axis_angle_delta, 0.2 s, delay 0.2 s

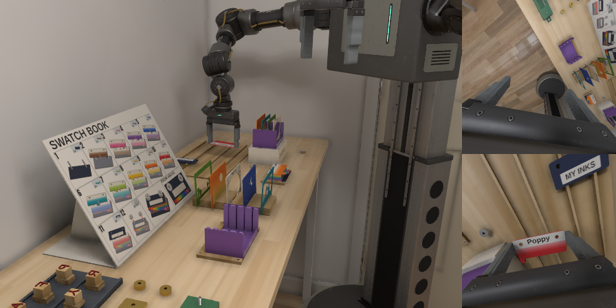R 398 -407 69, 0 0 -100, 57 -82 0, 100. L 551 349 440, 0 0 -100, 0 -100 0, 110. Base. Camera 1027 947 494, -42 -86 -30, -90 44 0

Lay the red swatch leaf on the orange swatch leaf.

right position: 0.7 6.9 2.5; rotation: 0.00 0.00 -1.00 17.2; gripper: 9.7
left position: 0.0 0.0 0.0
base: 0.0 0.0 0.0
